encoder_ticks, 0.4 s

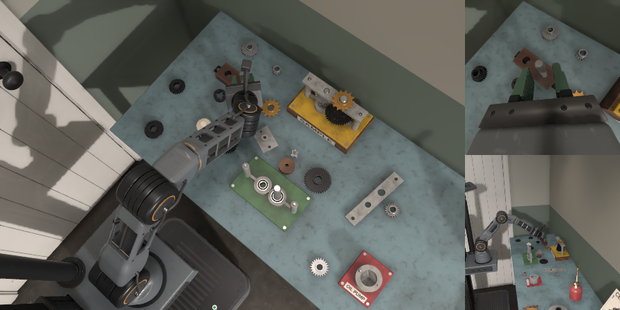R joints 0 33 93 -101 -36 -107, 665 112 94, 58 58 -57, 72 -70 2, 36. Torso joints 429. Base. Camera 287 -322 1251, 16 26 -95, 65 -76 -10
2045,2429,3103,901,1636,827,36,429,0,0,2048

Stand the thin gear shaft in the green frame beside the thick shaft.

2020,2480,3059,920,1657,822,22,429,0,0,2048
